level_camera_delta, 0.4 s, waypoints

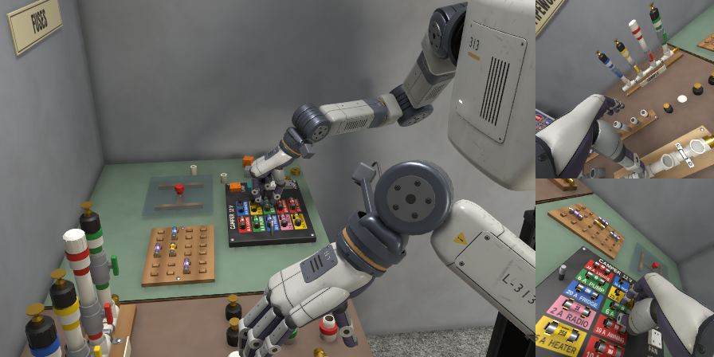R -3 594 1042, 0 100 0, -100 0 -3, 5, tips 15 33 124, 16 60 126, 6 45 63, -10 42 56, -22 42 51. L 38 426 416, 0 100 -1, 99 0 11, 96, tips 15 12 123, 21 -106 124, 4 -106 125, -13 -107 122, -28 -104 102. Base. Camera 629, 0 46 89, 100 0 0

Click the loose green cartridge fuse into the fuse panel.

R499485501500500500496t500504501i500495500m500499511r500498510l501497509 L500500500 B500500500
